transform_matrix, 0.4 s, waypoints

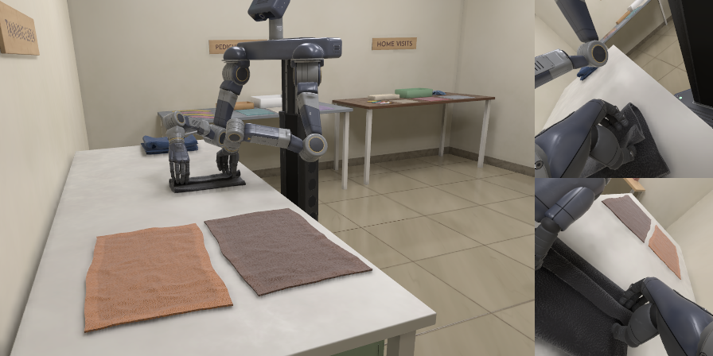R 511 -69 841, 2 -8 -100, 43 90 -6, 36, tips 15 22 124, 21 73 125, 4 73 125, -12 73 121, -28 74 109. L 336 22 841, -4 -8 -100, 43 90 -9, 36, tips 15 -21 124, 21 -72 126, 4 -73 125, -12 -73 122, -27 -75 109. Base. Camera 1406 1271 1301, -68 -67 -28, -69 72 -3
right matrix: -0.902 0.432 0.021 0.511 0.429 0.900 -0.077 -0.069 -0.053 -0.060 -0.997 0.841; gripper: 0.036; thumb: 0.015 0.022 0.124; index: 0.021 0.073 0.125; middle: 0.004 0.073 0.125; ring: -0.012 0.073 0.121; little: -0.028 0.074 0.109
left matrix: -0.903 0.427 -0.041 0.336 0.429 0.900 -0.077 0.022 0.004 -0.088 -0.996 0.841; gripper: 0.036; thumb: 0.015 -0.021 0.124; index: 0.021 -0.072 0.126; middle: 0.004 -0.073 0.125; ring: -0.012 -0.073 0.122; little: -0.027 -0.075 0.109
base: 0.000 0.000 0.000

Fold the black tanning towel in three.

right matrix: -0.901 0.432 0.049 0.510 0.431 0.902 -0.017 -0.069 -0.051 0.006 -0.999 0.833; thumb: 0.015 0.021 0.124
left matrix: -0.903 0.430 0.002 0.336 0.430 0.903 -0.001 0.021 -0.002 0.000 -1.000 0.835; ring: -0.013 -0.073 0.122; little: -0.028 -0.074 0.109
